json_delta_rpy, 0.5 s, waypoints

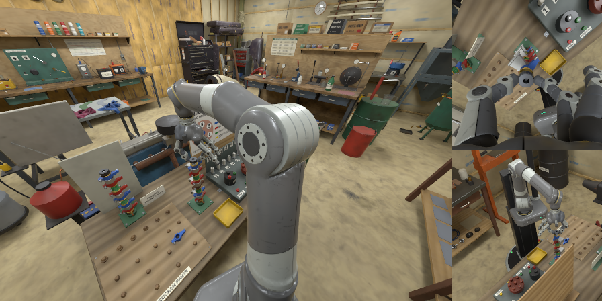R 561 39 335, 0 0 -100, -46 -89 0, 28, tips 0 -28 175, 30 112 166, 0 24 177, -30 113 166. Camera 20 121 769, 73 -33 -60, -41 -91 0

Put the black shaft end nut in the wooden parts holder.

{"arm": {"position": {"x": 0.6, "y": 0.1, "z": -0.1}, "rotation": {"roll": 0.3, "pitch": -0.3, "yaw": 56.4}, "grip": 0.08, "thumb": {"thumb_x": 0.0, "thumb_y": 13.7, "thumb_z": -3.8}, "index": {"index_x": 0.0, "index_y": -14.0, "index_z": 8.2}, "middle": {"middle_x": 0.0, "middle_y": -19.8, "middle_z": -7.0}, "ring": {"ring_x": 0.0, "ring_y": -15.1, "ring_z": 8.3}}}
